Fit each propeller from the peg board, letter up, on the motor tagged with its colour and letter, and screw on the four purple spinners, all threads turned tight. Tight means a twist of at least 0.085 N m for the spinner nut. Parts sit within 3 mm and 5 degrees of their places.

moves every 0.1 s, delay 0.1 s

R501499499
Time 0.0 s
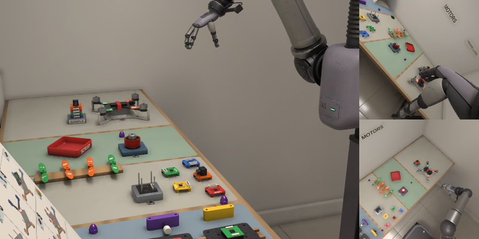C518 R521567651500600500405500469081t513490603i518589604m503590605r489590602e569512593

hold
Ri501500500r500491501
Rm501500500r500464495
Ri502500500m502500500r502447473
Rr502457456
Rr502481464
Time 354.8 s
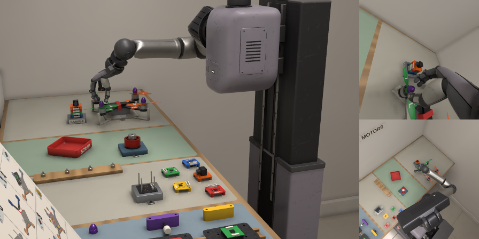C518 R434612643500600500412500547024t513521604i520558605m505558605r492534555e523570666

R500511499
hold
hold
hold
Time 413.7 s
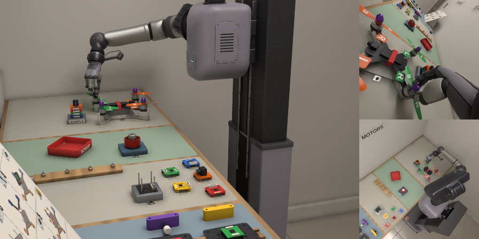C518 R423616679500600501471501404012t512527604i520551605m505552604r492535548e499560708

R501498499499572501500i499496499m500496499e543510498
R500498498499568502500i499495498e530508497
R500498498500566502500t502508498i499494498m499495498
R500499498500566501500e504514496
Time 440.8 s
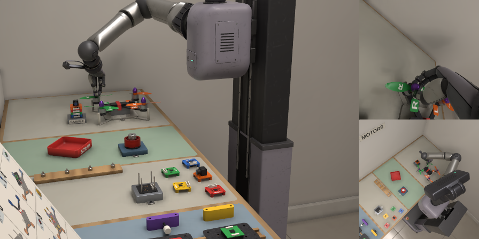C518 R423616678500600500514500599006t508531603i519552606m504547604r491535548e471538697

Rt510522490i499482493m501491495r500501499
Rt504510496i499492497m500496498
R497499499t499500500i497501500m499500500r500499501
R498499500t499499500i498502500m499502500r500499501
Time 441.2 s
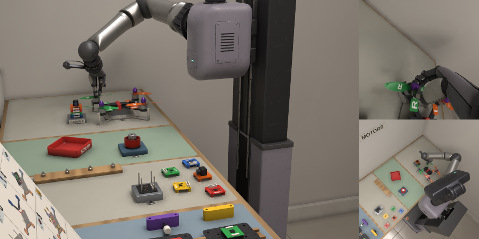C518 R423616678500600500515500599007t509530603i521552606m505547604r491536547e471538697

Rt500498500i498503500m499503500
R499499501500495500500t500497500i499504500m499503500
R499498500500489500500i499503500m500503500
R500498501500473499500t501498500i499501500
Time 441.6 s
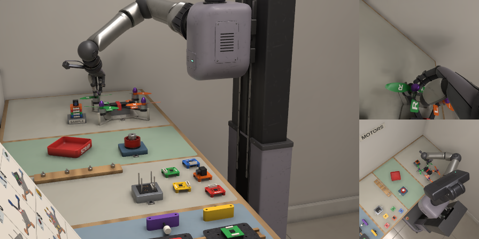C518 R423616678499600500514500599014t507527603i518555606m503551604r491535548e471538698

R501499499500455499500
R501500497500440500500e568572529
R501500496500431501500t500501499m500499500
R501498499501429502500t501500500i501500500m501500500r500500501
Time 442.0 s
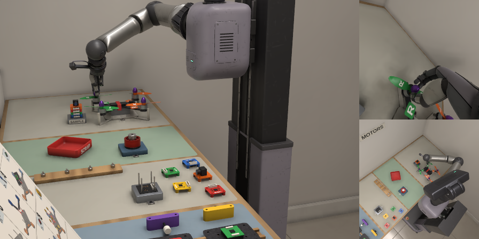C518 R422616678501600499474502597017t508525603i517556606m503553604r491535548e482548704

R501496503502428502500m500499500
R501496503502427502500e570528499
R501497503502426502500m500498499e555510499
R501498502502427502500m500498499
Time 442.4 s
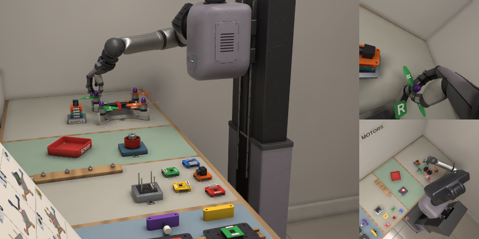C518 R423616678502600498414503551018t509525603i518556606m503554605r491535549e507567707

R500498502501430503500m500497499
R499497501500432503500e502485504
R498497500500433503500
R498497499499432502500m501499500
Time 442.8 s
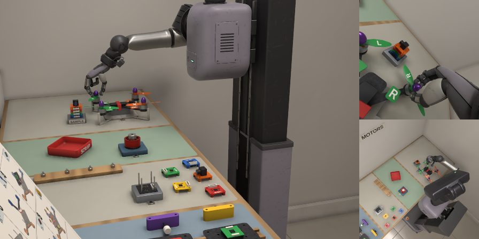C518 R424616679502600500403502476017t509524603i518556606m503552604r491535549e516565707

R498497498499429502500
R499497498498430501500
R499496498498447502500
hold
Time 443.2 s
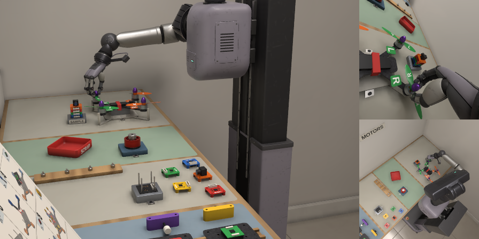C518 R423616679501600501445502417017t509524603i518557606m504552604r491535549e506561708

hold
Rm500501500
hold
hold
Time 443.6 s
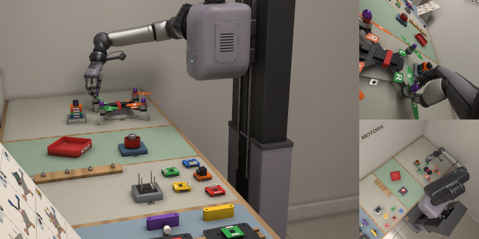C518 R423615679500600500469500405018t509524603i518557606m504553604r491535549e500559708

Rt504501501i501495499m501498501r500499506
R500500498t504502501i502494499
R500500498501504500500t503503501i501495500
R500500499501511500500t501500500i501500500m501500500
